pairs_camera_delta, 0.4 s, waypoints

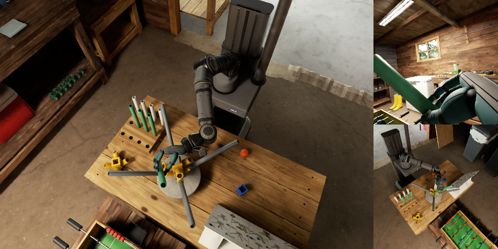R -92 165 851, -42 91 1, -90 -41 -17, 15, tips 12 24 107, 19 52 105, 3 52 107. Base. Camera 1918, -3 -50 -87

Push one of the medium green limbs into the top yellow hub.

position x=+91 y=+90 z=+4 rotation rx=+12.6 ry=+1.3 rz=-9.1 grip=-15 thumb thumb_x=+1 thumb_y=+26 thumb_z=-8 index index_x=-1 index_y=-10 index_z=-4 middle middle_x=+1 middle_y=-11 middle_z=-4 | base forward=+0 left=+0 turn_left=+0.0
